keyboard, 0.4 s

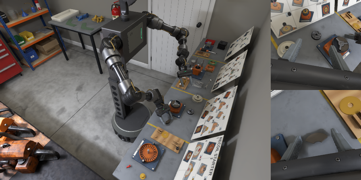R 192 1077 718, 40 74 -53, -80 0 -61, 71. L 374 927 964, 17 57 -80, -98 0 -21, 66. Base. Camera 1100, -4 71 71, 100 6 0

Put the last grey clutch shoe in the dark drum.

R> x26
